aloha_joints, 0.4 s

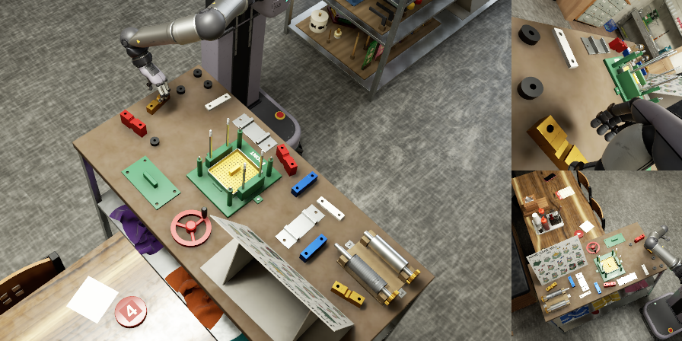R joints 127 48 -93 111 -93 94 8, 79 -508 70, 2 -11 -99, 98 21 0, 46, tips 12 10 104, 17 69 105, 3 69 105, -10 69 102. Torso joints 766. Base. Camera 1208 -1227 1646, -37 40 -84, 67 74 6
[2.209, 0.829, -1.630, 1.936, -1.617, 1.646, 0.137, 0.57, 0.012, 0.010, 0.104, 0.017, 0.069, 0.105, 0.003, 0.069, 0.105, -0.010, 0.069, 0.102, 0.766, 0.000, 0.000, 0.000]

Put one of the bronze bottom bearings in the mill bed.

[2.205, 0.869, -1.595, 1.922, -1.603, 1.616, 0.110, 0.58, 0.012, 0.010, 0.104, 0.017, 0.069, 0.105, 0.003, 0.069, 0.105, -0.010, 0.069, 0.102, 0.766, 0.000, 0.000, 0.000]
